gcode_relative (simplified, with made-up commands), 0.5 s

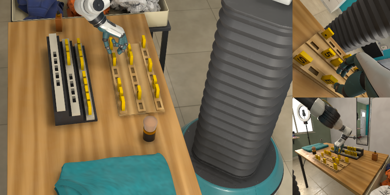R 270 -492 84, 21 16 -97, -63 78 -1, 21, tips 15 28 125, 24 65 125, 7 65 126, -10 40 66, -21 39 60. Base. Camera 1541 267 1322, -64 -30 -71, -48 87 6

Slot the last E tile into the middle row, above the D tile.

G91 G1 X-0.2 Y0.6 Z-11.3 A0.1 B0.0 C0.5 S14.8
M100 (thumb) 0.2 6.2 0.0
M100 (index) 0.0 -5.0 0.0
M100 (middle) 0.0 -6.0 0.0
